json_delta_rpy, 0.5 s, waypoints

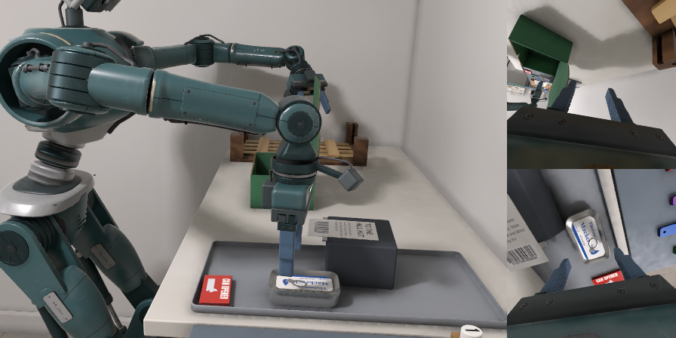R 532 -454 75, 0 1 -100, -14 -99 -1, 80. L 604 290 178, 33 -69 -64, 90 43 0, 56. Base. Camera 519 -1150 410, -6 96 -28, 100 7 2

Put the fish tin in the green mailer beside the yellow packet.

{"right": {"position": {"x": 12.8, "y": -3.2, "z": -21.9}, "rotation": {"roll": 0.0, "pitch": 0.0, "yaw": 2.8}, "grip": 0.68}, "left": {"position": {"x": 0.4, "y": 0.3, "z": -1.1}}, "base": {"forward": 0.0, "left": -0.2, "turn_left": 0.0}}
